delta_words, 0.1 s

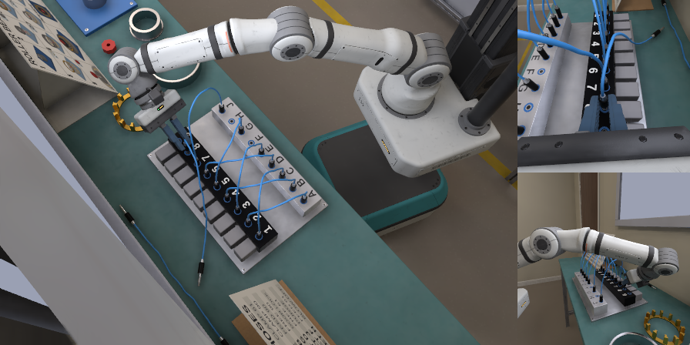R -161 1103 540, 53 66 -54, -71 0 -70, 13. Base. Camera 1195, 2 92 39, 100 -2 0

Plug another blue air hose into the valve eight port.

R down 8 tipaway 0 close 13
